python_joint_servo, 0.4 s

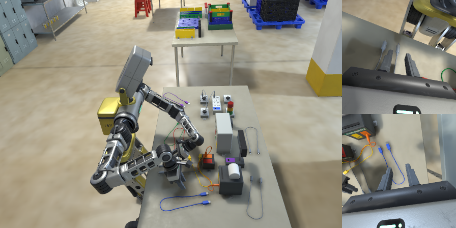R joints 104 95 -85 116 -90 90 20, 373 -441 238, 33 0 -94, 0 -100 0, 34. L joints 60 -9 -75 60 -72 102 -99, 276 -126 69, -79 -14 -59, -18 98 0, 32. Torso joints 392. Base. Camera 442 -1187 1208, -10 79 -60, 99 8 -7
right.servo_j([1.823, 1.666, -1.490, 2.017, -1.569, 1.563, 0.345])
right.gripper.move(0.034)
left.servo_j([1.042, -0.154, -1.316, 1.048, -1.264, 1.783, -1.725])
left.gripper.move(0.032)
torso.move(0.392)
base.move(0.000, 0.000, 0.000)

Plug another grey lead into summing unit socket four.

left.servo_j([1.030, -0.158, -1.322, 1.046, -1.269, 1.774, -1.735])
